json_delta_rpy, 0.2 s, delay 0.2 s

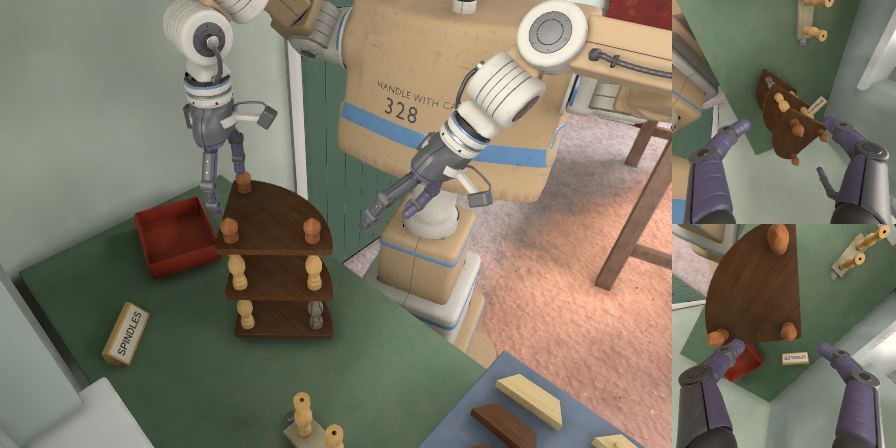R 420 -220 360, -1 0 -100, 95 31 -1, 86, tips 0 -55 146, 0 48 147. L 351 23 346, 19 -47 -86, 89 -29 35, 87, tips 0 55 146, 0 -48 147. Base. Camera 869 202 802, -67 -35 -66, -46 89 0

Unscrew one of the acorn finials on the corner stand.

{"right": {"position": {"x": 0.5, "y": 0.1, "z": -1.6}, "rotation": {"roll": -0.1, "pitch": -0.1, "yaw": -1.2}, "grip": 0.46, "thumb": {"thumb_x": 0.0, "thumb_y": 4.8, "thumb_z": 0.1}, "index": {"index_x": 0.0, "index_y": -6.2, "index_z": 0.1}}, "left": {"position": {"x": -13.2, "y": -20.1, "z": -30.3}, "rotation": {"roll": -12.3, "pitch": 11.7, "yaw": 12.5}, "grip": 0.46, "thumb": {"thumb_x": 0.0, "thumb_y": -4.8, "thumb_z": 0.0}, "index": {"index_x": 0.0, "index_y": 7.5, "index_z": 0.0}}}
